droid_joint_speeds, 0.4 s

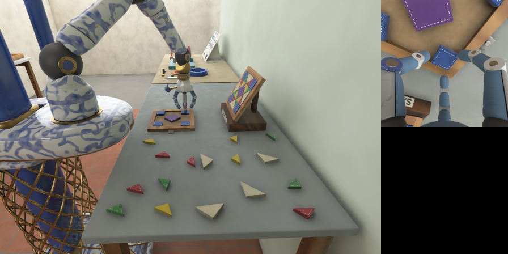R joints -44 47 -2 99 2 33 -50, 420 330 43, 2 1 -100, -1 100 1, 55, tips 0 -35 146, 31 17 147, -31 17 147. Torso joints 581. Base. Camera 436 -645 470, 1 87 -49, 100 -2 -1

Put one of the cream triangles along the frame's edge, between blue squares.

[0.00, -0.10, 0.00, 0.02, -0.01, 0.08, 0.01, 0.61, 0.000, 0.000, 0.000, 0.000, 0.000, 0.000, 0.000, 0.000, 0.000, 0.000, 0.000, 0.000, 0.000]
